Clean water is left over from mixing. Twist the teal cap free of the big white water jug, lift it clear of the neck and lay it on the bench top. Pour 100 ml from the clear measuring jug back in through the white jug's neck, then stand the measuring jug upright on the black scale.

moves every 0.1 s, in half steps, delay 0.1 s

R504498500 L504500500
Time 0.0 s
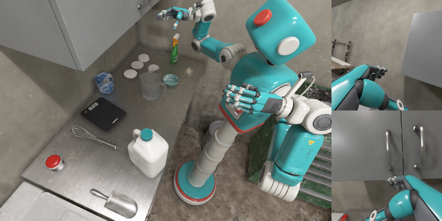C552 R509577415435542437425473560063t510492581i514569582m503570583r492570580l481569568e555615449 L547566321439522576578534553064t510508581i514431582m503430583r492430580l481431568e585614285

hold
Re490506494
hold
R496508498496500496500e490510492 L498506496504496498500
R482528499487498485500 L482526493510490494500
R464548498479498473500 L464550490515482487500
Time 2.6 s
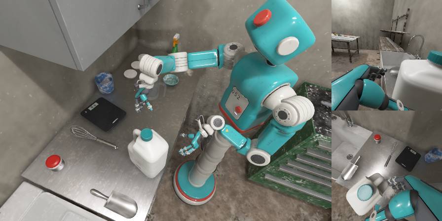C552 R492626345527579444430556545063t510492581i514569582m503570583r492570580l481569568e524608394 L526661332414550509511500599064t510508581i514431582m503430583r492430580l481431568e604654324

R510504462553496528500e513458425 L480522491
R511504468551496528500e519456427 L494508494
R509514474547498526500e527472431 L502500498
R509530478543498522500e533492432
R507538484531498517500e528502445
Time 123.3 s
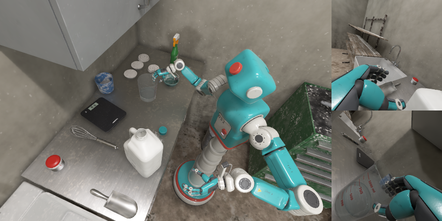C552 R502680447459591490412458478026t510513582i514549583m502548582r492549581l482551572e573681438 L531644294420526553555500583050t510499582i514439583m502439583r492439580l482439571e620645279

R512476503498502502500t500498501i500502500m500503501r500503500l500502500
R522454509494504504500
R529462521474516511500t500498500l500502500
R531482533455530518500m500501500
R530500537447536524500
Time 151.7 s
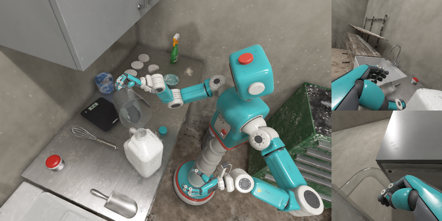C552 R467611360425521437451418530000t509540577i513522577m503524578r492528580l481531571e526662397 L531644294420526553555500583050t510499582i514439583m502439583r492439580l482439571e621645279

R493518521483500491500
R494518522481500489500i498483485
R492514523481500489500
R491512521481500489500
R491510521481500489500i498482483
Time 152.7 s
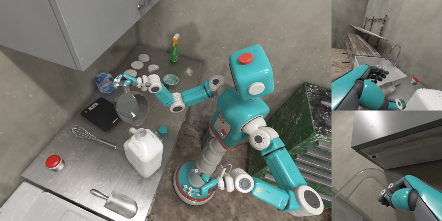C552 R462618369429513431438442553000t509540577i513522577m503524578r492528580l481531571e528667395 L531644294420526553555500583050t510499582i514439583m502439583r492439580l482439571e621645279

R497506512483500491500
R497500512485500491500
R497492514487500493500i498482483
hold
hold
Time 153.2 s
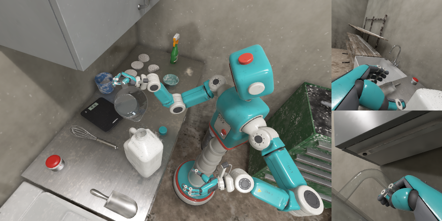C552 R460618372429509430435453559000t509540577i513523578m503524578r492528580l481531571e528667393 L531644294420526553555500583050t510499582i514439583m502439583r492439580l482439571e621645279

R502496502i498483485
hold
hold
Ri498482483
hold
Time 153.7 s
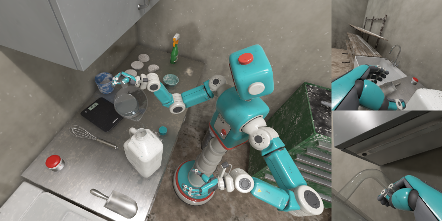C552 R460618372429509430435453559000t509540576i513523578m503524578r492528580l481532571e528667393 L531644294420526553555500583050t510499582i514439583m502439583r492439580l482439571e621645279

hold
Ri498483485
hold
hold
Ri498482483
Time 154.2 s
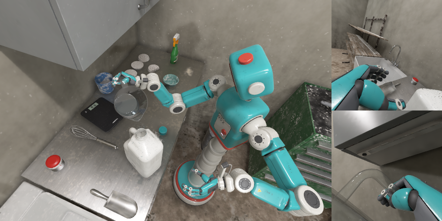C552 R460618372429509430435452559000t509540576i513523578m503524578r492528580l481532571e528667393 L531644294420526553555500583050t510499582i514439583m502439583r492439580l482439571e621645279

hold
hold
Ri498483485
hold
hold
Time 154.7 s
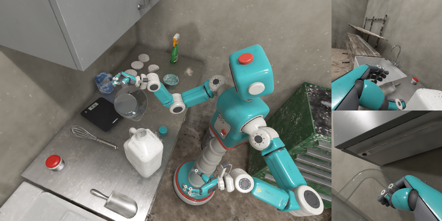C552 R460618372429509430435452559000t509540576i513523578m503523578r492528580l481532571e528667393 L531644294420526553555500583050t510499582i514439583m502439583r492439580l482439571e621645279

Ri498482483
hold
hold
R501504512496502496500i498483485
R496510522490502495500i498484485
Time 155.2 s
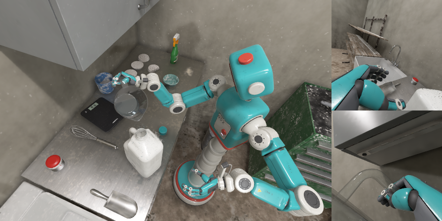C552 R460618373429509430435454560000t509540576i513522577m503523578r492528580l481532571e528667393 L531644294420526553555500583050t510499582i514439583m502439583r492439580l482439571e621645279

R492516531487502493500
R490520537485504491500
R489522543481506491500t507517487
R487526547479506489500
R484530553477506488500
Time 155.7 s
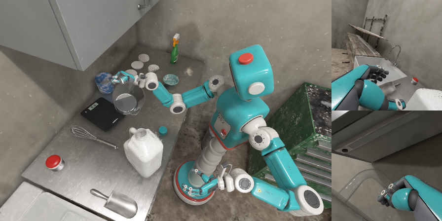C552 R456624382427504432435468568000t509540576i513521577m503523578r492528580l481532571e529670395 L531644294420526553555500583050t510499582i514439583m502439583r492439580l482439571e621645279

R480532560475510488500e501504514
R477532568473514488500
R475528572471518488500
R475522568473520490500
R476518564476524494500
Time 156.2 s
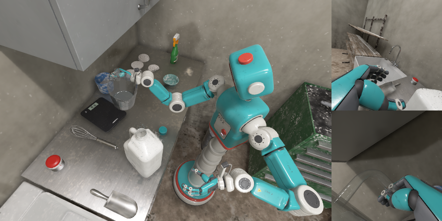C552 R449633400418496442443492582000t509540576i512521577m503523578r492528580l481532571e529670398 L531644294420526553555500583050t510499582i514439583m502439583r492439580l482439571e621645279

R478512558480526495500
R479510552484524495500i498485486
R483512547484524495500
R487518545486524497500
R489524539488520497500l500495498
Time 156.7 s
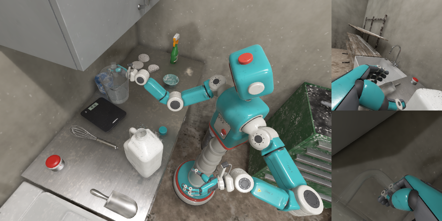C552 R443637415407491463463507593000t509541576i512521577m503523578r492528580l481532571e527665395 L531644294420526553555500583050t510499582i514439583m502439583r492439580l482439571e621645279

R490530533488518497500t507516488
R494532528490516497500
R498532522494512498500
R499530518494510498500l499496499
R501528514494508498500
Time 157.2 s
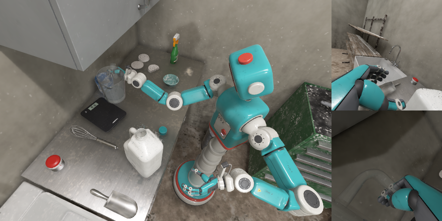C552 R440646422403490476475514596000t509541576i512520576m503523578r492528580l481532571e526663394 L531644294420526553555500583050t510499582i514439583m502439583r492439580l482439571e621645279

R503522512496506498500
R505516510496506498500
R504508506
hold
Rt507521480i499491494l501500501
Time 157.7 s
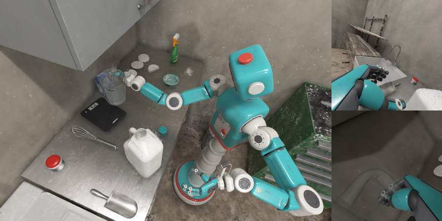C552 R439650423402491480479516597000t509541576i512520576m503523578r492528580l481532571e526662393 L531644294420526553555500583050t510499582i514439583m502439583r492439580l482439571e621645279

hold
Ri499490492l502499500
Rt507518483i498487489l503497499
R508496501t507518484
Rt507518483i499490492
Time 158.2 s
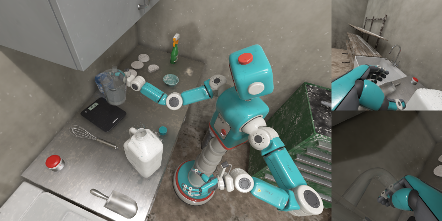C552 R440650424402491480479516597000t508543574i512520576m503524578r492528580l480534572e526662393 L531644294420526553555500583050t510499582i514439583m502439583r492439580l482439571e621645279

Ri499491493
hold
hold
hold
R506506504e498504498 L506508500e496518500
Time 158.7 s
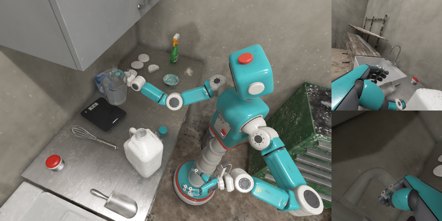C552 R440650423402491480479516597000t508543574i513521577m503524578r492528580l480534572e526662393 L531644294420526553555500583050t510499582i514439583m502439583r492439580l482439571e621645279

R506520504e495514492 L504522500e494536500
R504534502e495526488 L504538502e494552500
R504544500e495534488 L506548502e496560500
R504550502e495538490 L506554500e496564500
R504550502e495538492 L506552500500500500500e496566502
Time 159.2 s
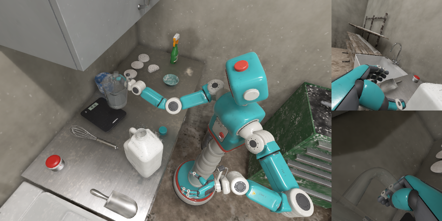C552 R440661424402491480479516597000t508543574i513521577m503524578r492528580l480534572e525671391 L531655294420526553555500583050t510499582i514439583m502439583r492439580l482439571e620657279

R506544502e495536492 L506544502e494562500
R506538502e495534492 L506538502e494558500
R504536502e493534492 L506538502e494560502
R504538502e493534492 L506540500e492566503
R504538502e493534492 L506540500e490570505
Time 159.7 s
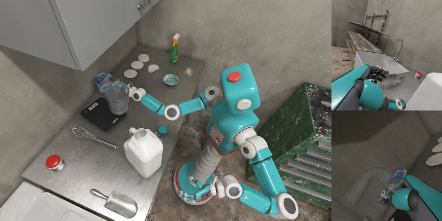C552 R440673424402491480479516597000t508543574i512521577m503524578r492528580l480534572e525683389 L531667294420526554555500583050t510499582i514439583m502439583r492439580l482439571e619674279

R506532502e493532490 L506536502e488570505
R506520504e491524489 L506524502e484562503
Re493506492 Le486542503
R504498502
L506500502
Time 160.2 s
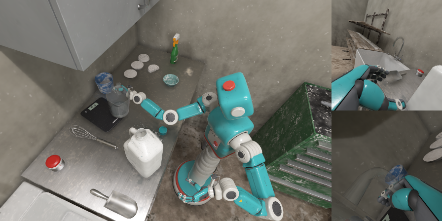C552 R440677424402491480479516596000t508543574i512521577m503524578r492528580l480534572e524688387 L531672294420526553555500583050t510499582i514439583m502439583r492439580l482439571e616687280

hold
hold
R500502504496504498500
R498504506496508496500
R495506508498512494500
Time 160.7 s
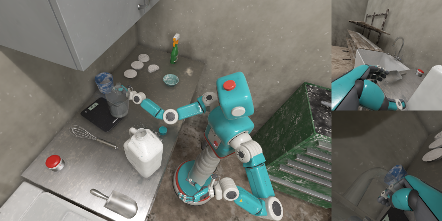C552 R439678424402491483482517597000t508544574i512520577m503524578r492528580l480534572e523686387 L531672294420526554555500583050t510499582i514439583m502439583r492439580l482439571e617687280

R492508507497514492500
R493510511495516492500
R492510505495514492500
R492514499495512492500
R494512498496512494500
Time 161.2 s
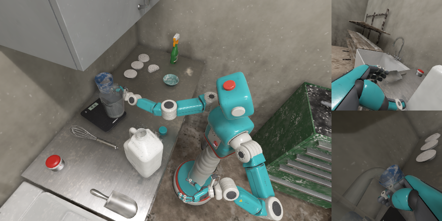C552 R435682426400498496496519598000t508544574i512520577m503524578r492528580l480534572e519671390 L531672294420526554555500583050t510499582i514439583m502439583r492439580l482439571e617687280

R498512500496510496500
R502516504496508496500
R506520504
R508518501
R510514499
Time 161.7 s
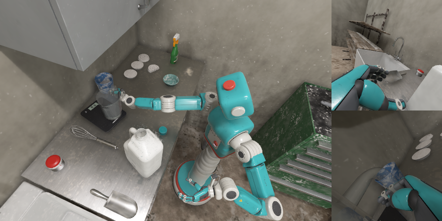C552 R433686426400499502502520598000t508544574i512520576m503524578r492528580l481534572e519673398 L531672294420526554555500583050t510499582i514439583m502439583r492439580l482439571e617687280

R510508499
hold
R508500501
hold
hold
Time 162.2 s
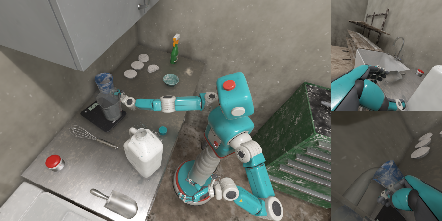C552 R434688426400499502502520598000t508544574i512520576m503524578r492528580l481534572e519675399 L531672294420526554555500583050t510499582i514439583m502439583r492439580l482439571e617687280

hold
hold
R510498499500500500500t506514488i499494496m500498500r499502501l501499500
Rt503498501i501508504m499510504r499507501l500506501
Rt502475508i502524506m499520505r499520501l500515501
